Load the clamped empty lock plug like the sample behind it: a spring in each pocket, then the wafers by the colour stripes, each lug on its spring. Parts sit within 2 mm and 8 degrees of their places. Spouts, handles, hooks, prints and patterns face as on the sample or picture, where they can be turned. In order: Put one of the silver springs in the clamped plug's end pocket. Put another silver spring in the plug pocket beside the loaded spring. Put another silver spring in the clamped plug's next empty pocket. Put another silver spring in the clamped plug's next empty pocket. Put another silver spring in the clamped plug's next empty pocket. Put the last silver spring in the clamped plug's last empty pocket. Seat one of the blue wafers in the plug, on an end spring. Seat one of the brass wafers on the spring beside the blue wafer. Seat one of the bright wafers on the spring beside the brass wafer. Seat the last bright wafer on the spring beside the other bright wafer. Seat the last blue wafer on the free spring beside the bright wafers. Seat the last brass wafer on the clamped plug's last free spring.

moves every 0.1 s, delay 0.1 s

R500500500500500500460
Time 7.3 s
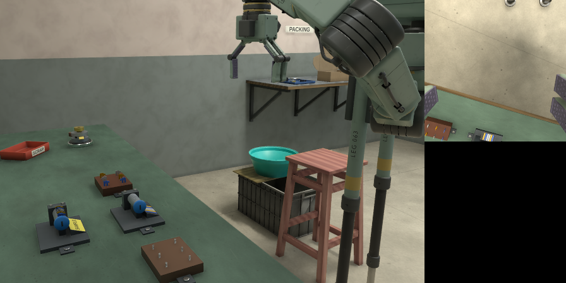C515 R530523476500600500573500431120e562500400

R499500498500500500460
R498500496500500500460
R496500491500500500460
R493500486500501500460
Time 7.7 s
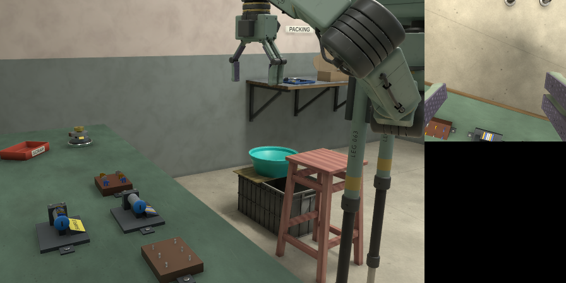C515 R530523475500600500573500431101e562500400

R490500479500502500460e511502491
R487501473500502500460e518498488
R484503467500503500460e519500487
R480505461500504500460e522500486
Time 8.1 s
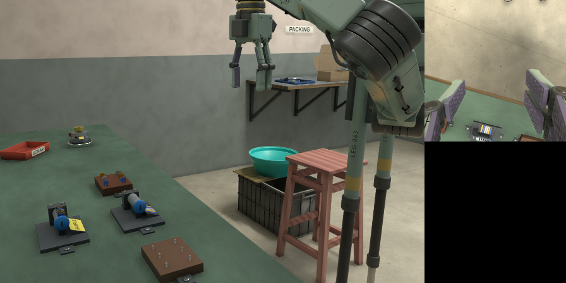C515 R525523465500600500571500429064e566501396

R478508457500505500460e522502486
R477510453500505500460e523500487
R477513453499504501468e516506489
R477514452499504501500e511510490
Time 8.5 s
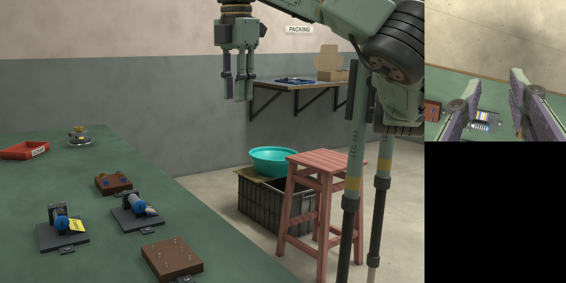C515 R516527447501600501566500425028e575502391

R477516454499505500500e512505492
R477518453500505500500e510505493
R477520454499504501500
R477522455499504501500e501513494
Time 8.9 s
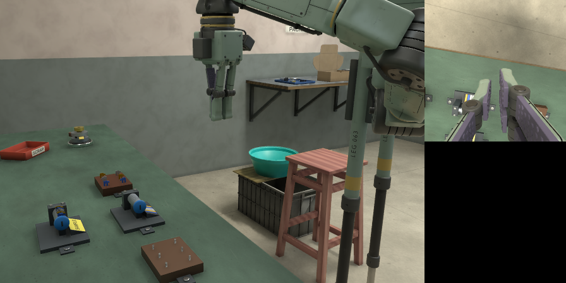C515 R506534427501600501561500420009e580505387

R478523457499505501500e503504497
R478525456500505501500e501505497
R479527458500504501500
R480531460499504500500
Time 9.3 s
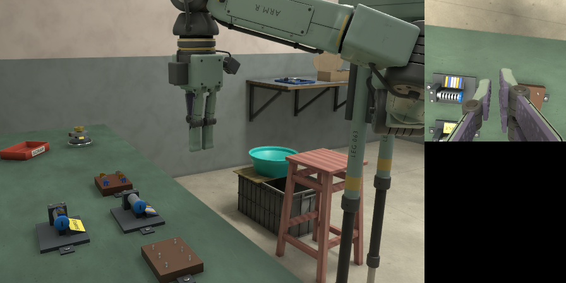C515 R497544408500600501555501417009e580508385

R481534464499505500500
R483535469499505501500
R487535475500504501500
R490533482500503501500
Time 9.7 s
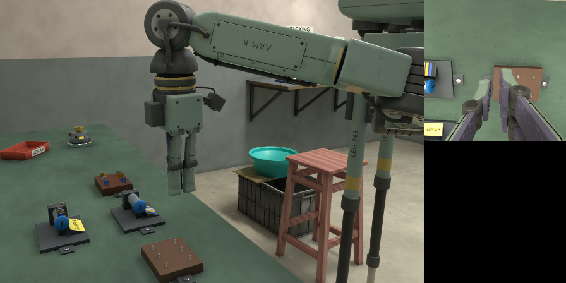C515 R490558393500600500550500413009e577516384

R493528489499502501500
R496523494
R498517497
R499512499500500500500
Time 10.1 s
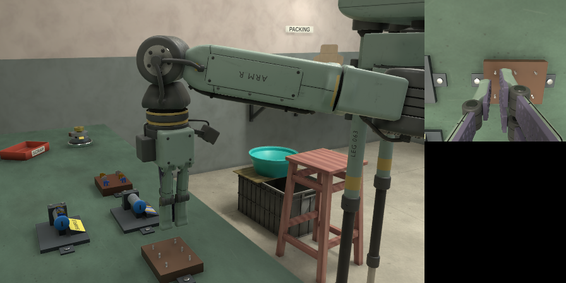C515 R487570389500600500547500412009e576523382

R500506500
hold
R500500500
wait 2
R500501500
R500504500
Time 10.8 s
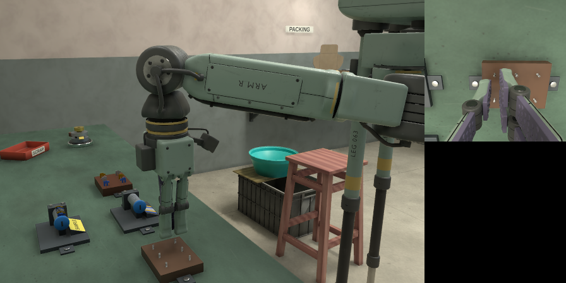C515 R487572389500600500547500412009e576524382

R500507500
R500510501
R500509501
R500507500
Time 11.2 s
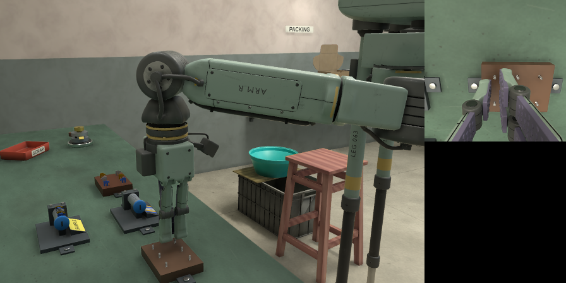C515 R487574389500600500547500412009e576526382

R500504500
R500502500
hold
hold
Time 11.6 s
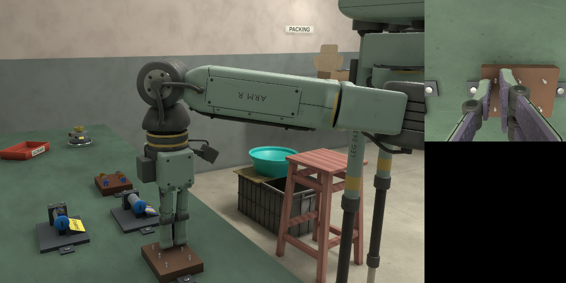C515 R487577389500600500547500412009e576527382

R500500500500501500491
hold
R500500500500500500500
hold
hold
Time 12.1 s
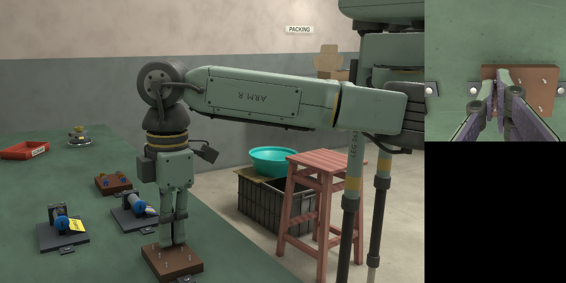C515 R487577389500600500547500412002e576527382

hold
R500499500
R500497500
R500493500
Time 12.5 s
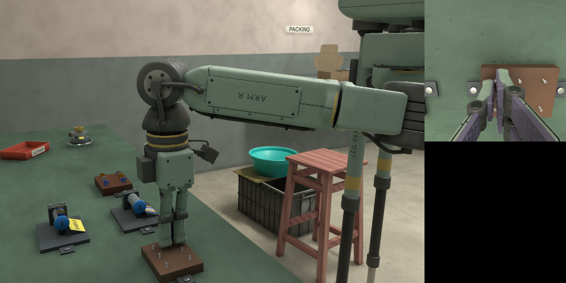C515 R487577389500600500547500412002e576527382

R500487500
R499482502
R495478508
R490478515
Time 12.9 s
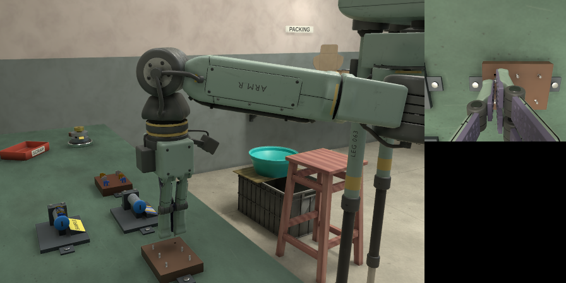C515 R487571389500600500547500412002e576524382

R483482526
R477488534
R475494538
R475497538
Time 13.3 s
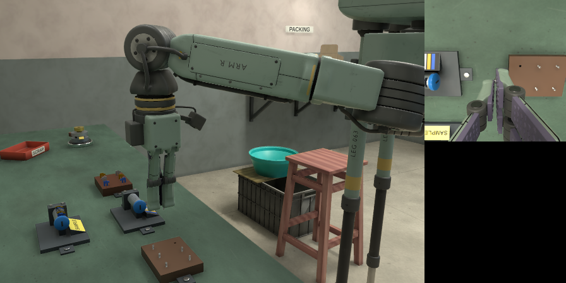C515 R480564399500600500547500412002e568520387

R478501534
R482503528
R486506521
R490508515
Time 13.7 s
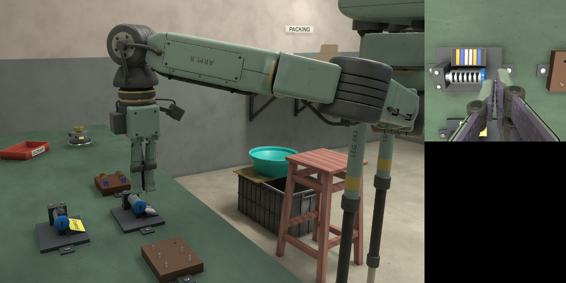C515 R471564413500600500547500412002e558519394

R495509508
R498507502
R500504500
hold
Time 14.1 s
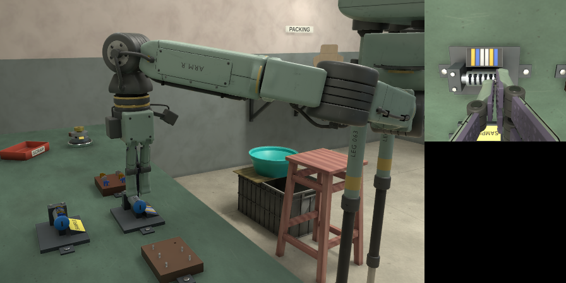C515 R468567417500600500547500412002e555521396

hold
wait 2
R500502500499500500500
R500504500
R500505500499500500500
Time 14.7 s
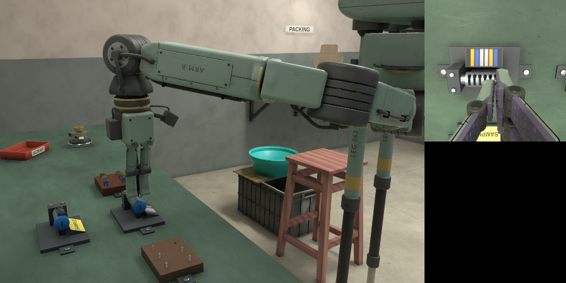C515 R469568417500600500547500412002e555521396

R500504500
R500504500
R500503500
hold
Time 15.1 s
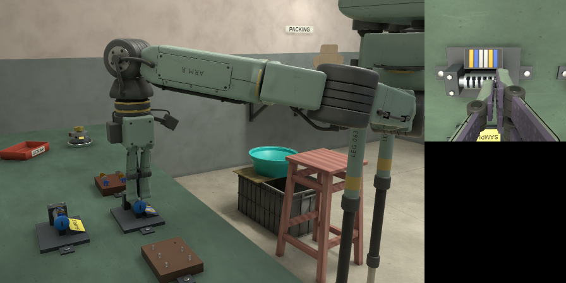C515 R468569417500600499547499412002e555522396

hold
R500500500500500500510
R500500500500500500503
hold
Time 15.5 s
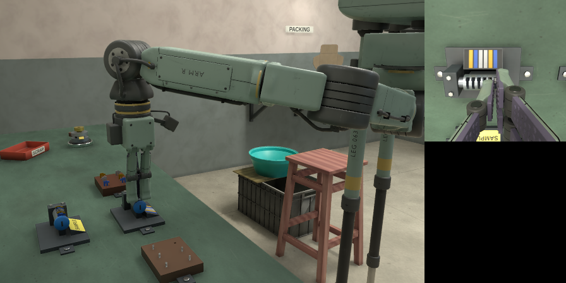C515 R468570417500600499547499412005e555522396

R500499499
R500496500
R501493497
R503491491
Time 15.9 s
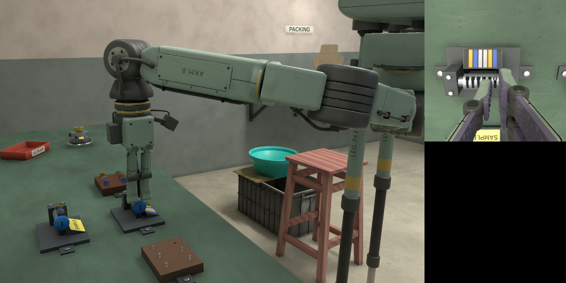C515 R469569417500600499547499412008e555522396

R505492482
R508493475
R510496468501500500500
R512499462
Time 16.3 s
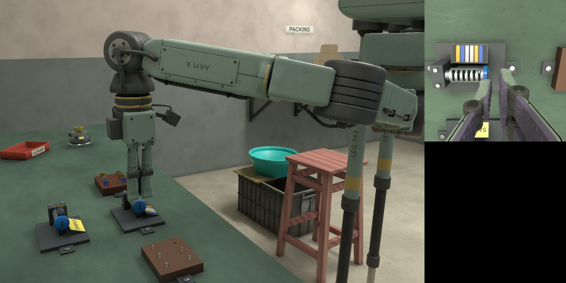C515 R471566411500600499547499412008e558520394

R513504459
R513507458
R512510462
R509513470
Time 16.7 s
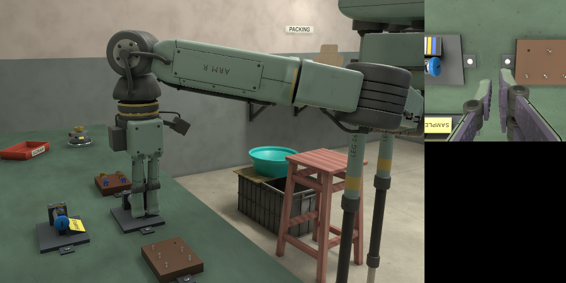C515 R476567394500600500547500412008e565521389

R506517479500500500500
R503519490
R501515497
R500510499
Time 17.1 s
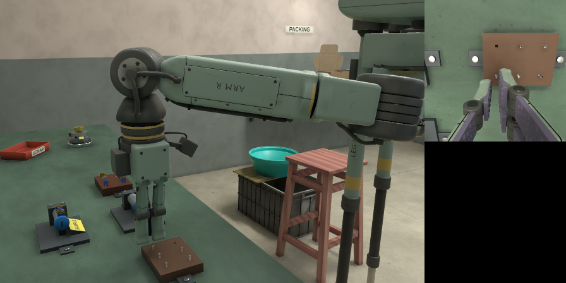C515 R479573384500600500547500412008e568525386

R501506500
R500503500
R500501500
hold
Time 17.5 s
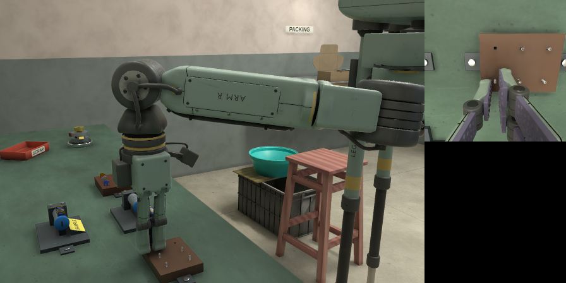C515 R479577384500600500547500412008e569526386

hold
R500500500500500500492
hold
hold
hold
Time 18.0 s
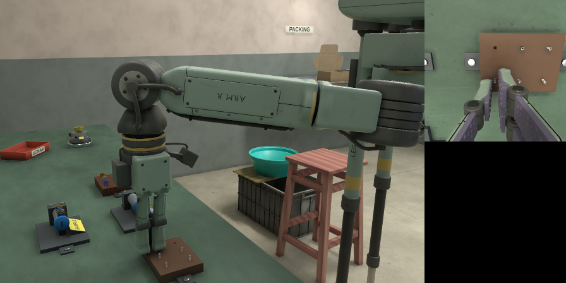C515 R479577384500600500547500412004e569526386

hold
hold
hold
R500498500
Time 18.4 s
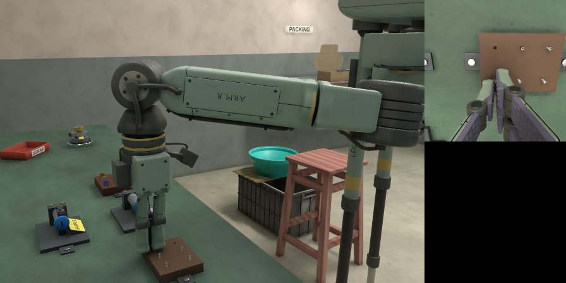C515 R479577384500600500547500412002e569526386

R500495500
R500490500
R500484500
R498479505
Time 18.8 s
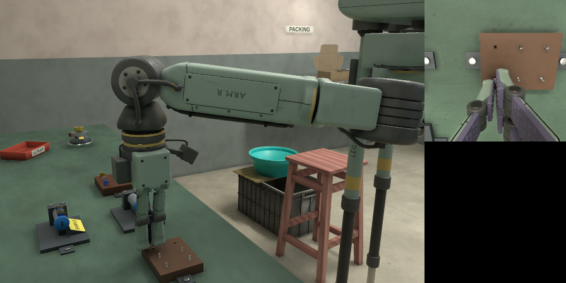C515 R479575384500600500547500412002e568525386

R496477514
R492480526
R488486537
R485491544
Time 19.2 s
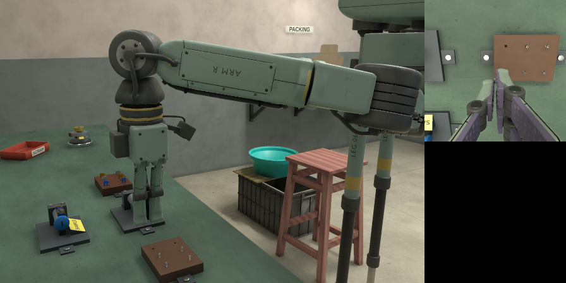C515 R477566390500600500547500412002e566521388

R485496546
R486499544
R488502538
R491505530
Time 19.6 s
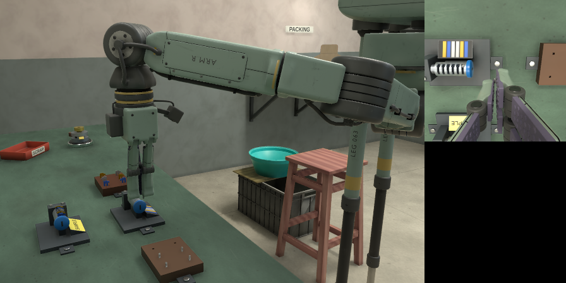C515 R471563408500600499547499412002e559519394

R493507522
R495508513
R498508506
R500506501
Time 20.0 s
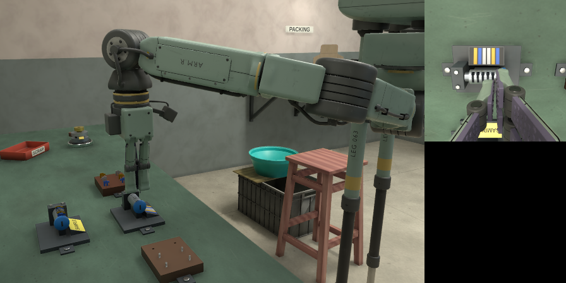C515 R468566418500600500547500412002e554520397

hold
hold
hold
R500501500
R500502500
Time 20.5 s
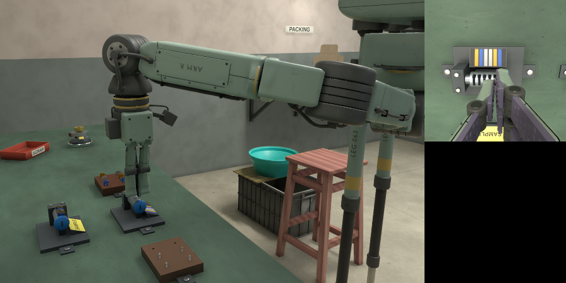C515 R468567418500600500547500412002e554521397

R500504500
R500505500
R500505500
R500505500
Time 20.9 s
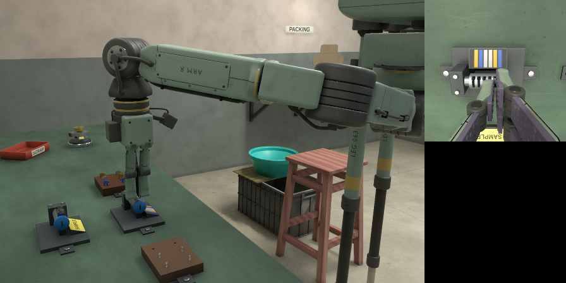C515 R468569419500600500547500412002e554521397

hold
R500502500
hold
hold
R500500500500500500510
